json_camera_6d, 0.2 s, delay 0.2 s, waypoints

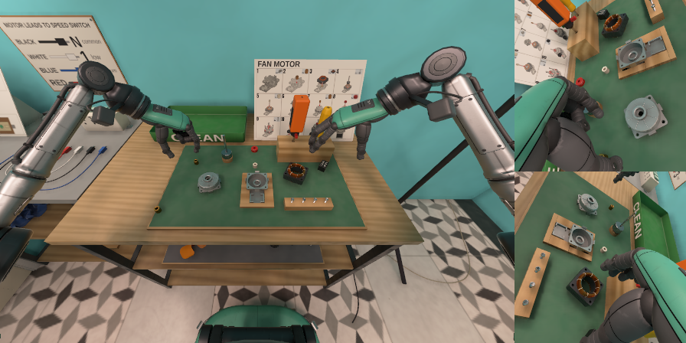R 203 -51 441, 0 67 74, -97 -19 17, 96, tips 15 -12 123, 21 106 124, 4 106 125, -13 107 122, -28 104 102. L -204 -58 484, 0 67 74, -95 24 -22, 36, tips 15 -9 125, 15 -76 126, 6 -43 74, -10 -40 66, -21 -39 60. Base. Head 0 39. Camera 455, 0 -68 -74
{"right": {"position": [0.203, -0.051, 0.441], "rotation": [-0.260, 0.713, -0.651, -0.966, -0.193, 0.174], "gripper": 0.096, "thumb": [0.015, -0.012, 0.123], "index": [0.021, 0.106, 0.124], "middle": [0.004, 0.106, 0.125], "ring": [-0.013, 0.107, 0.122], "little": [-0.028, 0.104, 0.102]}, "left": {"position": [-0.204, -0.058, 0.484], "rotation": [0.325, 0.699, -0.637, -0.946, 0.240, -0.220], "gripper": 0.036, "thumb": [0.015, -0.009, 0.125], "index": [0.015, -0.076, 0.126], "middle": [0.006, -0.043, 0.074], "ring": [-0.010, -0.040, 0.066], "little": [-0.021, -0.039, 0.060]}, "base": [0.000, 0.000, 0.000], "head": [0.002, 0.682]}

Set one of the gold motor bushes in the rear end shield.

{"right": {"position": [0.203, -0.052, 0.441], "rotation": [-0.263, 0.712, -0.651, -0.965, -0.198, 0.174], "gripper": 0.096, "thumb": [0.015, -0.012, 0.123], "index": [0.021, 0.106, 0.124], "middle": [0.004, 0.106, 0.125], "ring": [-0.013, 0.107, 0.122], "little": [-0.028, 0.104, 0.102]}, "left": {"position": [-0.207, -0.061, 0.505], "rotation": [0.367, 0.693, -0.621, -0.930, 0.272, -0.246], "gripper": 0.024, "thumb": [0.015, -0.019, 0.125], "index": [0.015, -0.071, 0.126], "middle": [0.006, -0.043, 0.074], "ring": [-0.010, -0.040, 0.066], "little": [-0.021, -0.039, 0.060]}, "base": [0.000, 0.000, 0.000], "head": [-0.002, 0.682]}
